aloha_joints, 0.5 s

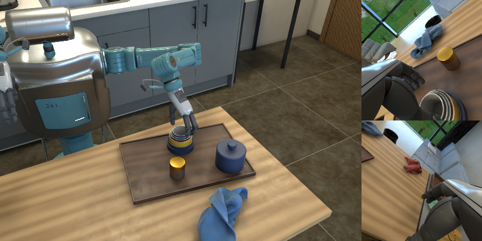R joints 151 36 -79 118 99 -100 83, 459 -111 249, 0 0 -100, 100 0 0, 96, tips 15 -12 123, 21 106 124, 4 106 125. L joints 125 78 -83 120 70 -91 63, 541 392 110, 0 -1 -100, -91 -40 1, 67, tips 15 -5 124, 21 -86 126, 4 -86 126. Torso joints 98. Base. Camera 1355 116 823, -74 25 -62, 31 95 1
[2.188, 1.360, -1.453, 2.093, 1.229, -1.585, 1.098, 0.69, 0.015, -0.005, 0.124, 0.021, -0.086, 0.126, 0.004, -0.086, 0.126, 2.641, 0.629, -1.386, 2.065, 1.727, -1.741, 1.455, 1.00, 0.015, -0.012, 0.123, 0.021, 0.106, 0.124, 0.004, 0.106, 0.125, 0.098, 0.000, 0.000, 0.000]

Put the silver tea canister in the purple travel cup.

[2.177, 1.053, -1.515, 1.776, 1.168, -1.530, 1.105, 0.75, 0.015, -0.003, 0.124, 0.021, -0.089, 0.126, 0.004, -0.090, 0.125, 2.641, 0.629, -1.386, 2.065, 1.727, -1.741, 1.455, 1.00, 0.015, -0.012, 0.123, 0.021, 0.106, 0.124, 0.004, 0.106, 0.125, 0.098, 0.000, 0.000, 0.000]
